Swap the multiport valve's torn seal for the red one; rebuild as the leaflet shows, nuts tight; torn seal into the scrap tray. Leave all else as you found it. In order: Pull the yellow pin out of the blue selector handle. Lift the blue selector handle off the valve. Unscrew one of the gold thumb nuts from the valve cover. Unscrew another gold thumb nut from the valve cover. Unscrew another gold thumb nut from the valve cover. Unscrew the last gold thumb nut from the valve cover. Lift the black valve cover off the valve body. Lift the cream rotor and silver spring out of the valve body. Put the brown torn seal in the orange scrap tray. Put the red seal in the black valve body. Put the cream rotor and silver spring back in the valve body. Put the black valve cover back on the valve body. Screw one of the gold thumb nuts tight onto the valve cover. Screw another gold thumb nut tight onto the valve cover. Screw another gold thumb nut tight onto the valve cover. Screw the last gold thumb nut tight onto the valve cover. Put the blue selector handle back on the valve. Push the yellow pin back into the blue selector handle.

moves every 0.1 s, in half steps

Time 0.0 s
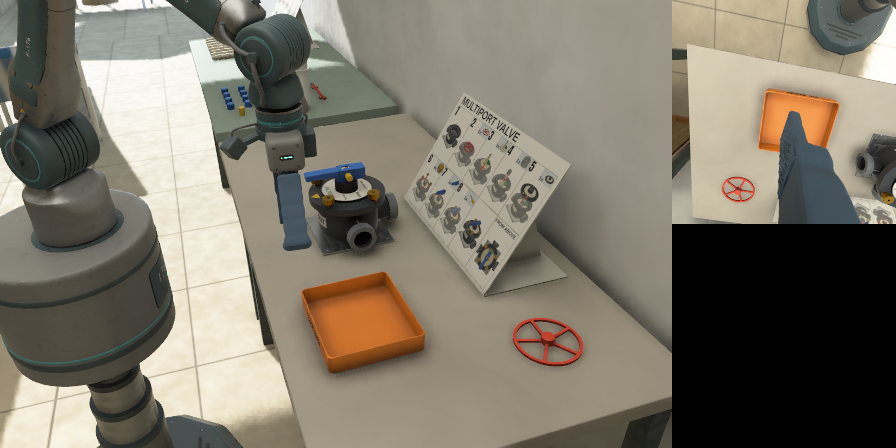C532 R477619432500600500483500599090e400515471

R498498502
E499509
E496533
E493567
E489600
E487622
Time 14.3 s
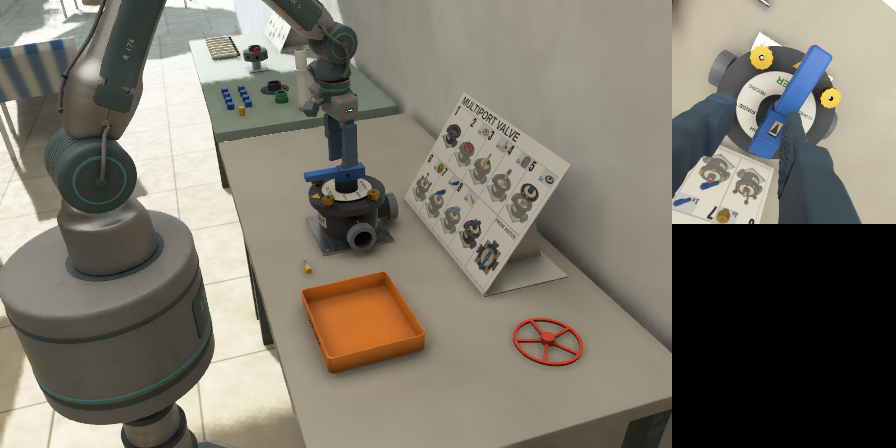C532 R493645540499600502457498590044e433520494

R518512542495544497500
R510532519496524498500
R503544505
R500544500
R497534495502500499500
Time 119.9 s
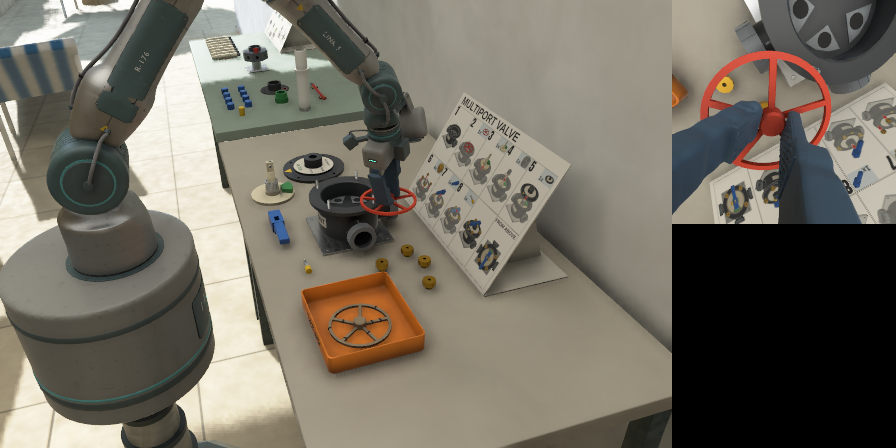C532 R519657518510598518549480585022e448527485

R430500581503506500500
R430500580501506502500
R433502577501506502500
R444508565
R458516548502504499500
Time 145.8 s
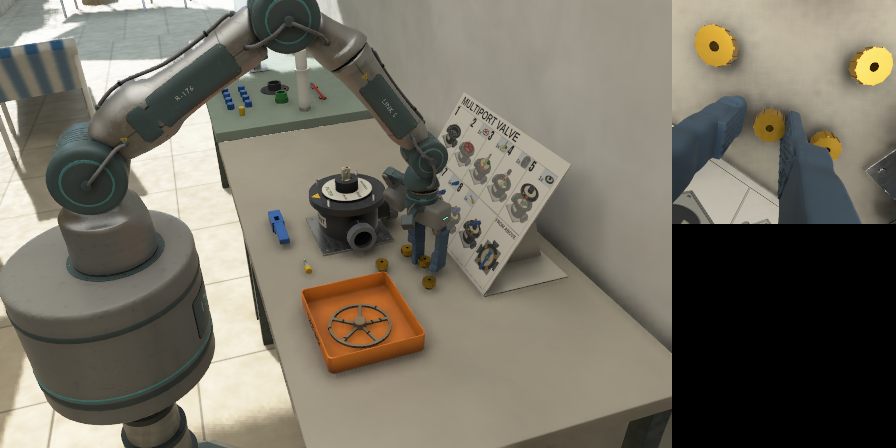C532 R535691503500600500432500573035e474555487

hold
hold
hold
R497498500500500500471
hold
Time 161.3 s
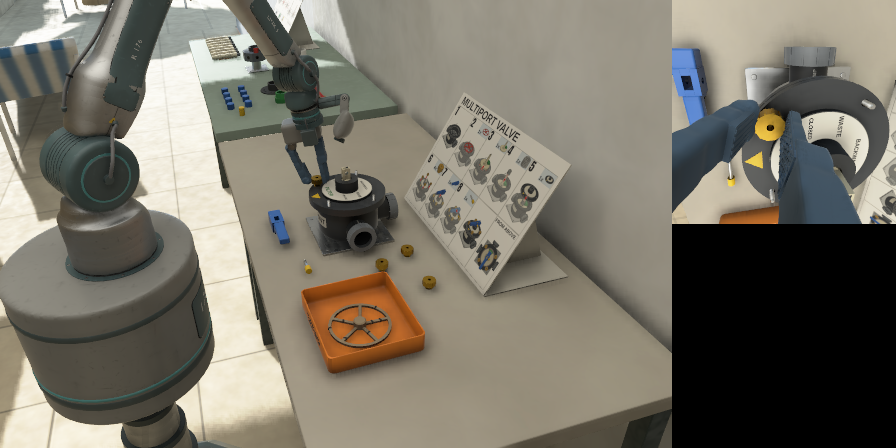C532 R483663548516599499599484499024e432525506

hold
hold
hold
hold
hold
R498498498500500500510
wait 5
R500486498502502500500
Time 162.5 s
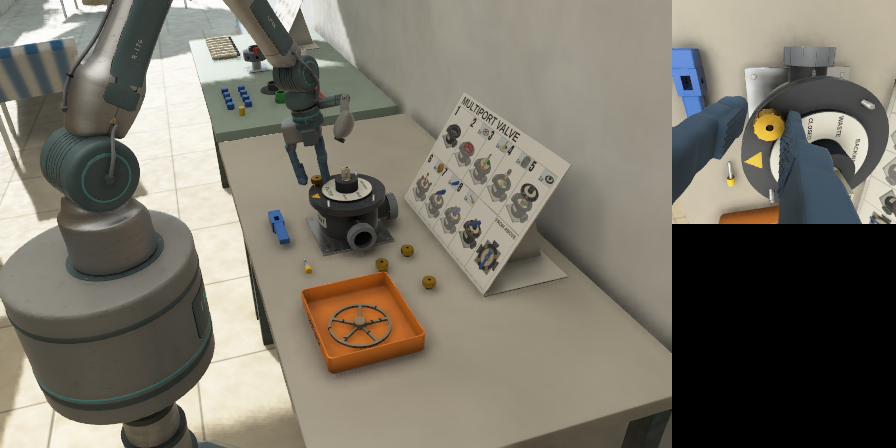C532 R484663548516599499599484499035e432525506

R504472498502500500500
R503454494500494500500
R505444490500482502500
R510440477500456502500
R517446464498430502500
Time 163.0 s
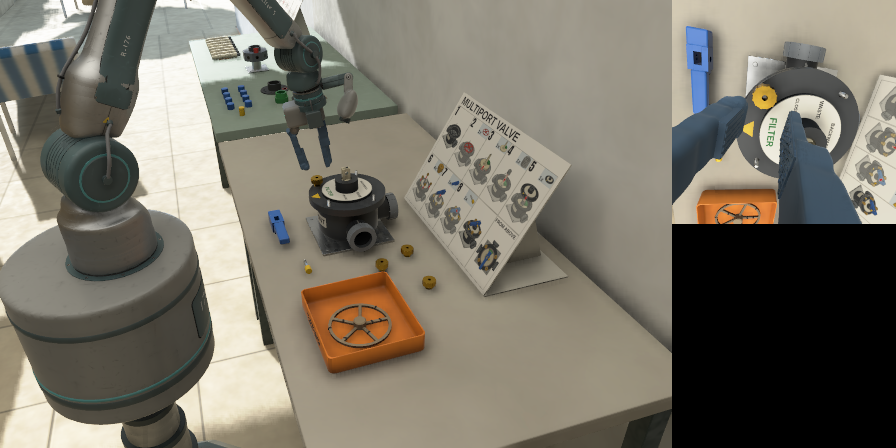C532 R486650545514599503597485521035e427520499

R522466456498416504500
R523486454499410504500
R524496453498404504500
R522500450496400502500
R522508450496396502500
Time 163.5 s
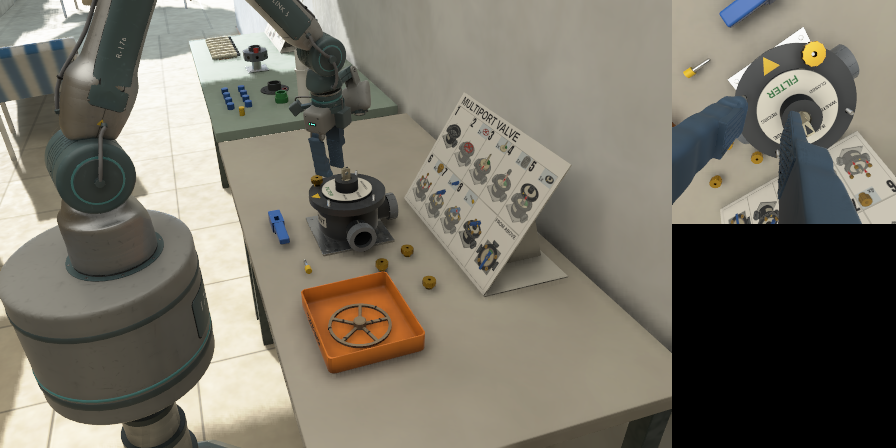C532 R492648533505599510546489588035e430518490

R523518446496394501500
R525526444494394501500
R526530445494392499500
R524532445496392498500
R524532445496394497500
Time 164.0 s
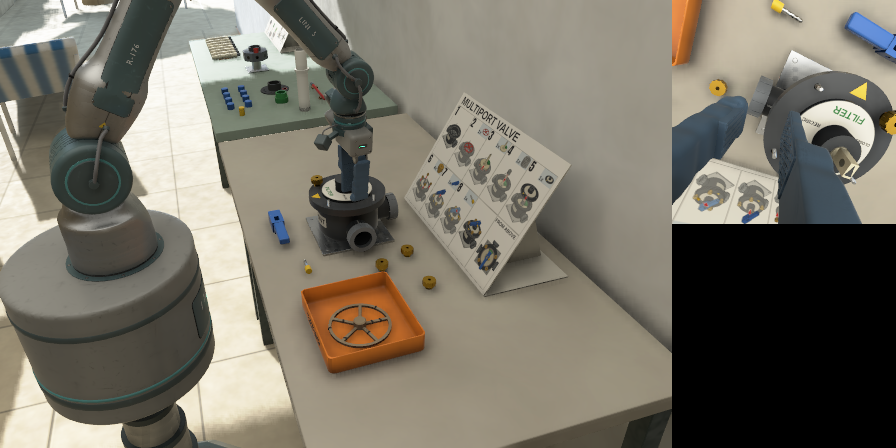C532 R500656518496600506451493587035e440523488

R525534443495394496500
R527538444496392495500
R527552448497394494500
R525570447498398494500
R522574452498408494500
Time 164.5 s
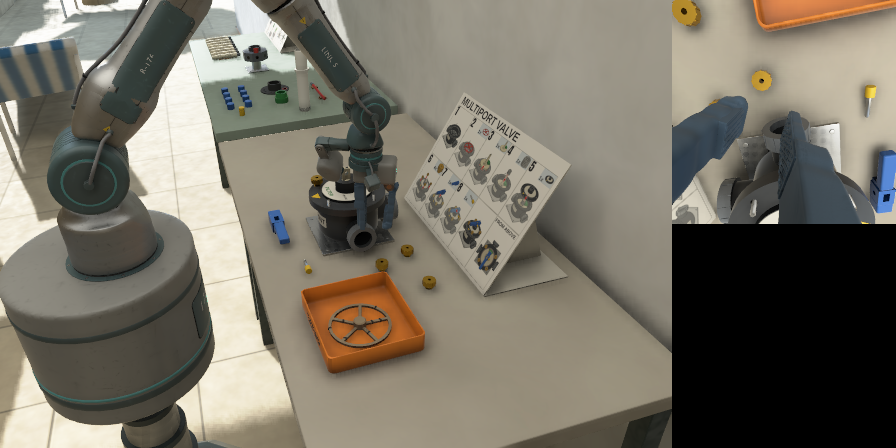C532 R507671504498600501400497509035e452530486

R519568460499420496500
R515554470500438496500
R511540477500456496500
R505520487500474498500
R500506494
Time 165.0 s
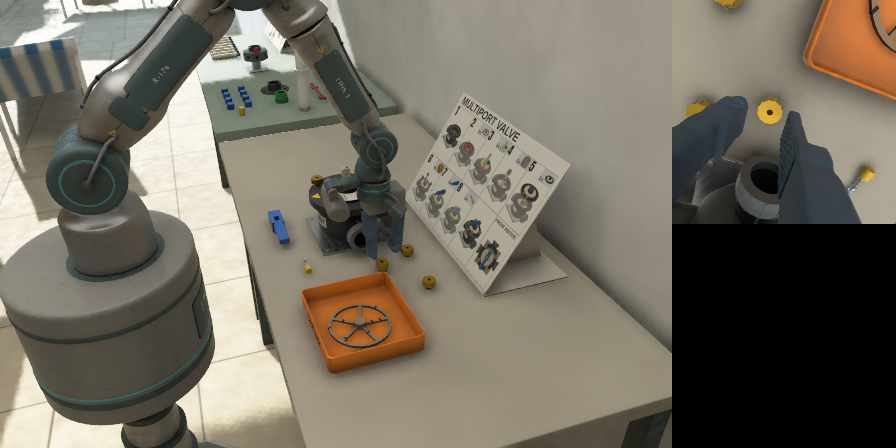C532 R511682498499600501406500467035e461538484

R498498499499498497500
hold
R497498501500500500500
R498498499
hold
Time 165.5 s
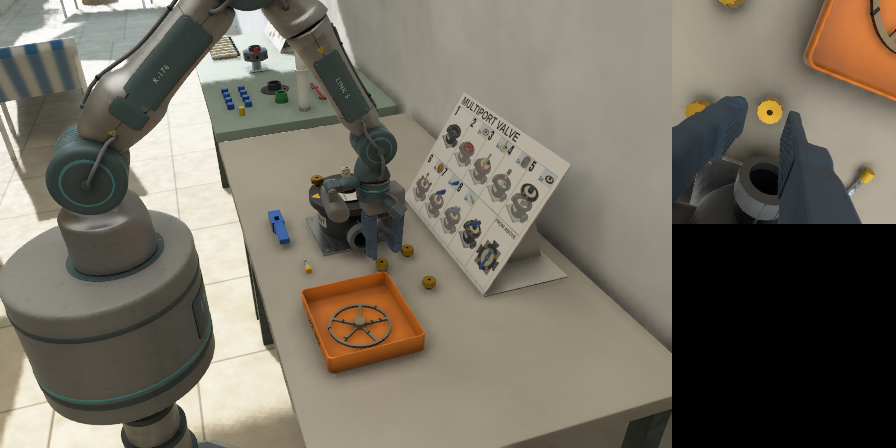C532 R511682498500600500406500466035e461538484

hold
R498510499
R498528499
R500538500
R500534500
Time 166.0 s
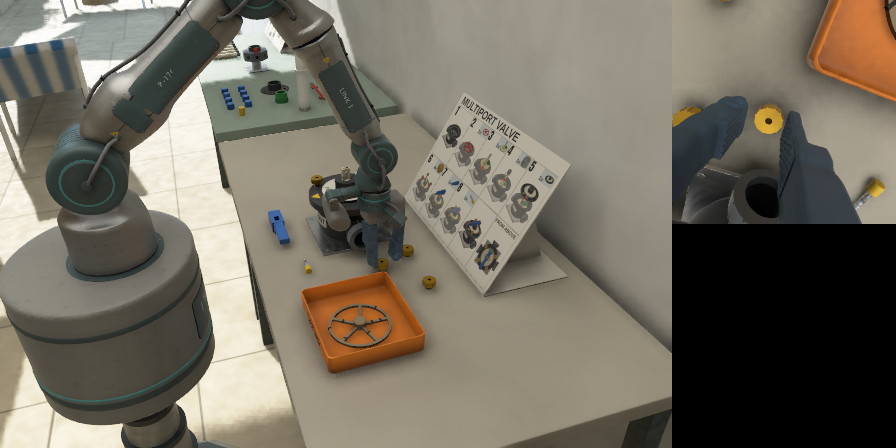C532 R511688498500600500406500466035e464541485

R500522500
R502510501
R502502501
R500500500
hold
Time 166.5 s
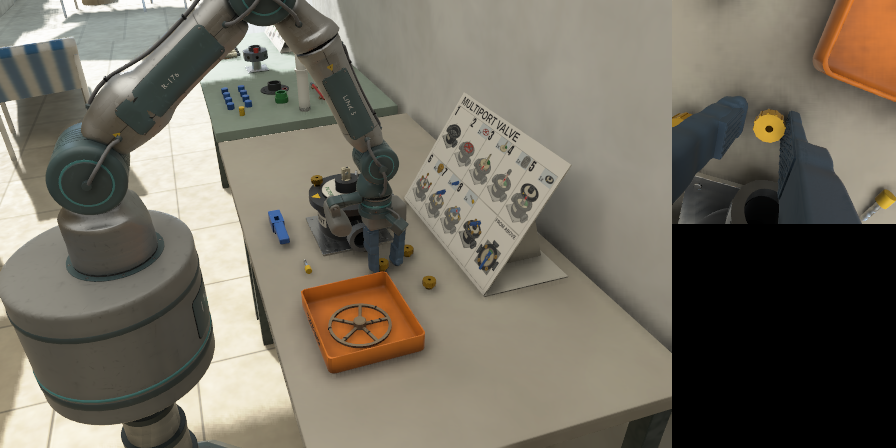C532 R512691498500600500406500466035e467544486

R498498499500500500495
hold
hold
hold
R498496499500500500470
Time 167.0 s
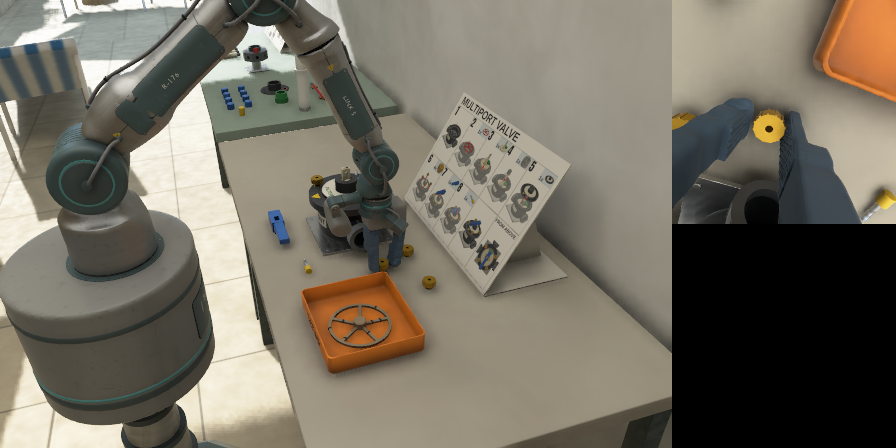C532 R512691498500600500406500466026e467544486

hold
hold
R498498499
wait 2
R498494499
R498482499
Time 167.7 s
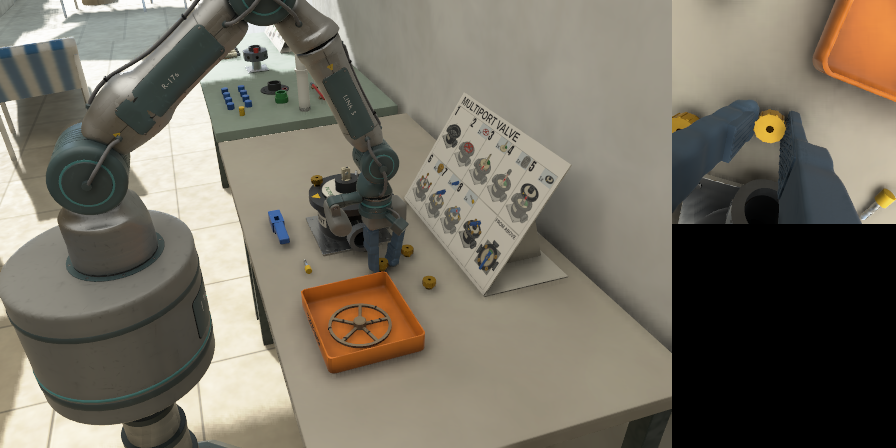C532 R511691498499600500406500466025e466544486

R498466499
R498450499
R498440499
R499436502
R497436508500498500500
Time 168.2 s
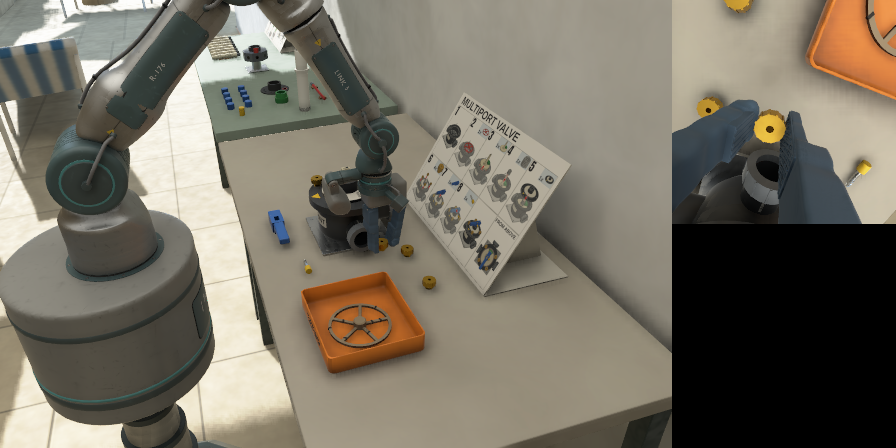C532 R512677499500600500406500466025e459536484

R497434526500492500500
R495432547500484500500
R493430566500478500500
R492434577500476500500
R492446583500476500500
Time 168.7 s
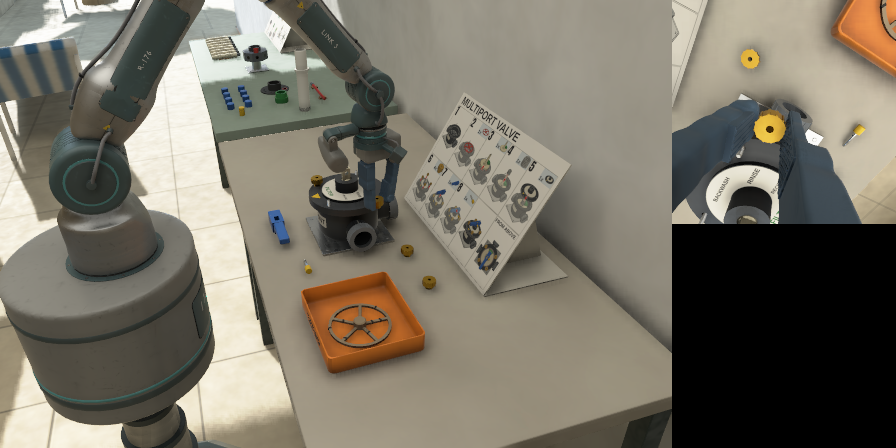C532 R510659515500600500413500450025e449528488

R492466580502476501500
R493494557502482501500
R496514531502490501500
R497514510501496498500
R497504500501498498500
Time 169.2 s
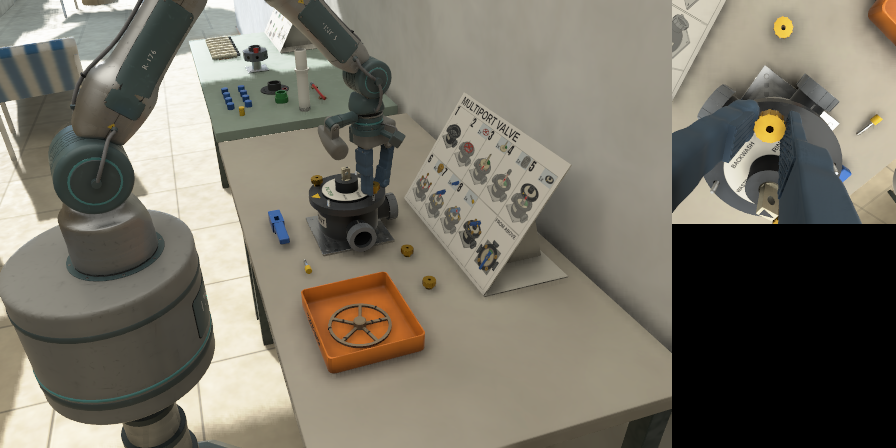C532 R509660526500600500420500440025e448529494

hold
hold
hold
R500500497
R500504497
R498506499
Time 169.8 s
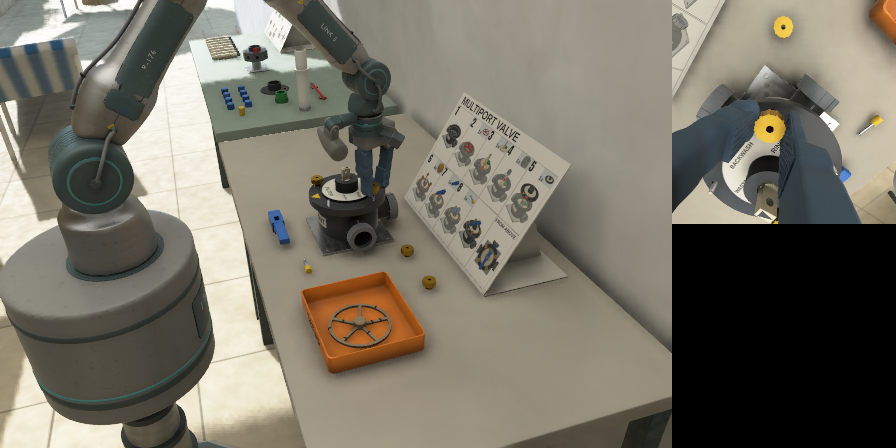C532 R509660526500600500420500440025e448530494

R498506499
R498506499
R498506499
R498506499
R497506498
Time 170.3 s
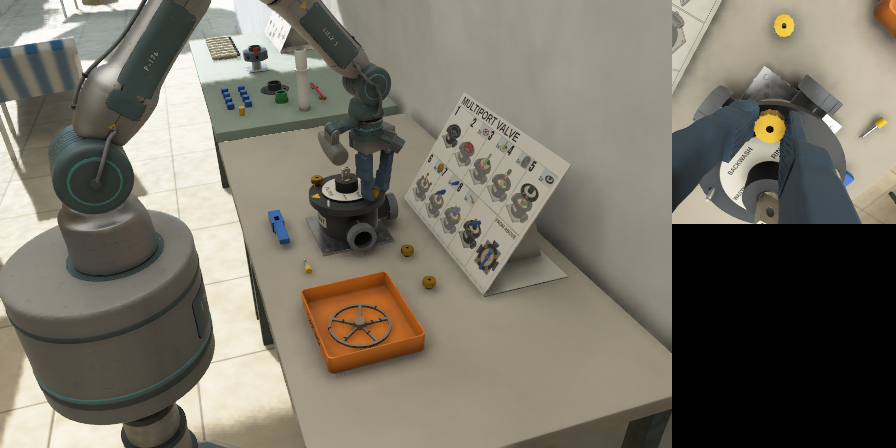C532 R509663526500600500420500440025e449531495

hold
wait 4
R497498498
hold
hold
R493498502500550500500
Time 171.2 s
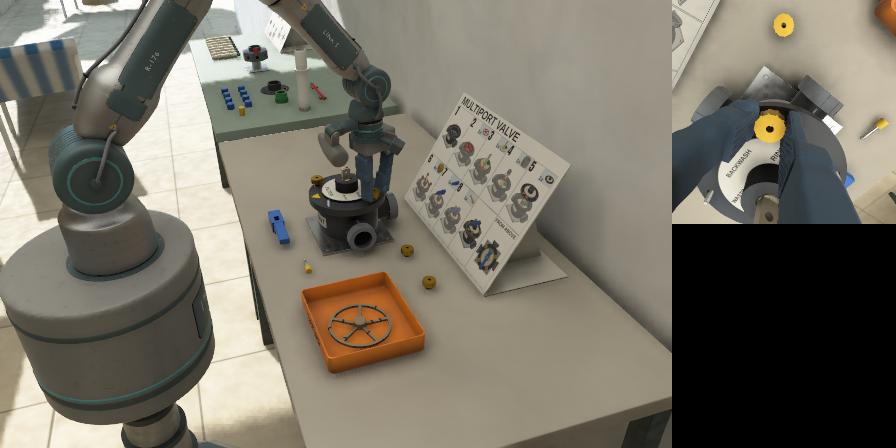C532 R509663526500600500418500443025e450531495

R492498507500598500500
R494498510500616500500
R497498511502618501500
R499498510502620500500
R501498510502612500510
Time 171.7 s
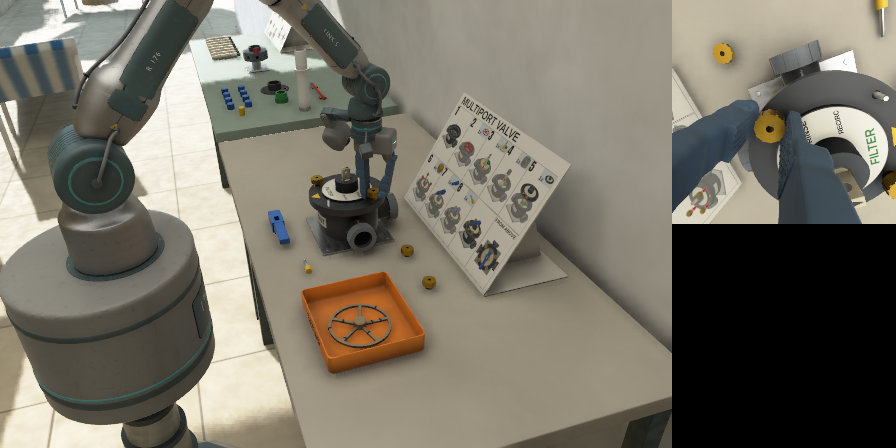C532 R509663529500600500411500545025e450532497

R500498504502570499504
R498498501502526499500
hold
R499496498500500500500
hold
